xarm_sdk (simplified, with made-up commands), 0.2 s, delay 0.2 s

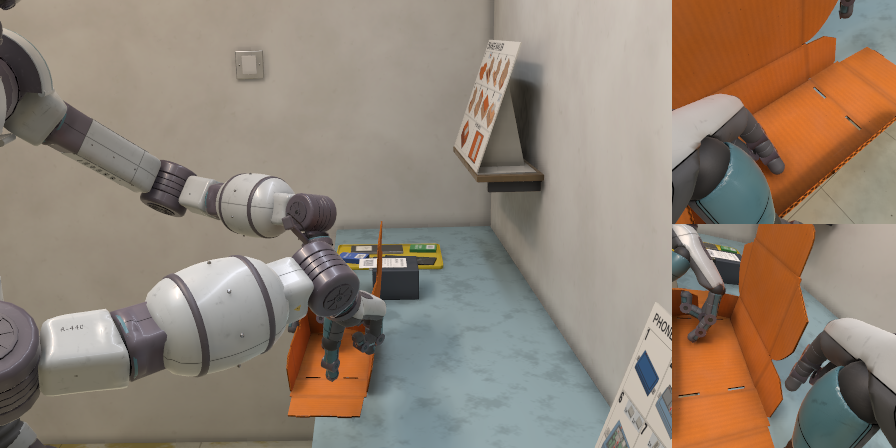R 692 -258 854, -7 28 -96, 78 62 13, 48, tips 21 12 154, 22 107 155, 8 54 93. L 654 12 795, -47 -17 -87, -78 53 32, 35, tips 21 -20 153, 21 -97 155, 8 -54 93. Base. Camera 504 -1457 1388, 14 96 -24, 99 -15 -3
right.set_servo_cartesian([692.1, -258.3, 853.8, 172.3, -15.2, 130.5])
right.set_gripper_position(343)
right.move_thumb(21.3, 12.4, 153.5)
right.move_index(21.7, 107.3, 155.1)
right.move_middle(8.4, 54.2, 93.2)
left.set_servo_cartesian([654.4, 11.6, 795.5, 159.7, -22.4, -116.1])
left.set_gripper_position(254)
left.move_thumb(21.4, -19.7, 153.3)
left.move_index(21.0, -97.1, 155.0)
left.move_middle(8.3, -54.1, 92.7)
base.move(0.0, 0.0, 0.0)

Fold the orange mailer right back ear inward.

right.set_servo_cartesian([724.8, -261.2, 850.2, 170.7, -28.7, 106.6])
right.set_gripper_position(267)
right.move_thumb(21.3, 19.2, 153.6)
right.move_index(21.6, 98.3, 155.1)
right.move_middle(8.3, 54.5, 93.3)
left.set_servo_cartesian([654.6, 11.5, 785.7, 158.4, -22.3, -115.6])
left.set_gripper_position(337)
left.move_thumb(21.3, -20.1, 153.3)
left.move_index(17.4, -121.1, 152.9)
left.move_middle(8.0, -54.0, 91.9)
base.move(0.1, 0.1, 0.0)
